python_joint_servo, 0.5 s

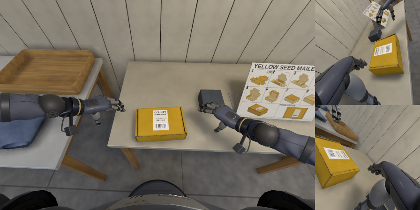R joints 6 77 -45 122 3 -8 56, 428 -231 143, 33 26 -91, 71 56 42, 96, tips 15 -12 123, 21 106 124, 4 106 125, -13 107 122, -27 103 103. L joints 112 67 -147 123 71 -7 5, 424 202 178, 10 -15 -98, -55 82 -18, 96, tips 15 13 123, 21 -106 124, 4 -106 126, -13 -107 122, -28 -104 102. Torso joints 777. Base. Head 0 55. Camera 121 1 697, 57 0 -82, 0 -100 0
right.servo_j([0.098, 1.337, -0.785, 2.135, 0.048, -0.142, 0.974])
right.gripper.move(0.096)
right.move_thumb(0.015, -0.012, 0.123)
right.move_index(0.021, 0.106, 0.124)
right.move_middle(0.004, 0.106, 0.125)
right.move_ring(-0.013, 0.107, 0.122)
right.move_little(-0.027, 0.103, 0.103)
left.servo_j([1.949, 1.162, -2.563, 2.152, 1.239, -0.131, 0.089])
left.gripper.move(0.096)
left.move_thumb(0.015, 0.013, 0.123)
left.move_index(0.021, -0.106, 0.124)
left.move_middle(0.004, -0.106, 0.126)
left.move_ring(-0.013, -0.107, 0.122)
left.move_little(-0.028, -0.104, 0.102)
torso.move(0.777)
base.move(0.000, 0.000, 0.000)
head.move(0.000, 0.961)

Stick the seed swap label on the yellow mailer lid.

right.servo_j([0.096, 1.334, -0.784, 2.133, 0.046, -0.142, 0.973])
right.move_ring(-0.013, 0.106, 0.121)
right.move_little(-0.028, 0.104, 0.102)
left.servo_j([1.948, 1.156, -2.564, 2.151, 1.229, -0.131, 0.101])
left.move_thumb(0.015, 0.012, 0.123)
left.move_index(0.021, -0.106, 0.125)
left.move_ring(-0.012, -0.107, 0.122)
left.move_little(-0.027, -0.104, 0.103)
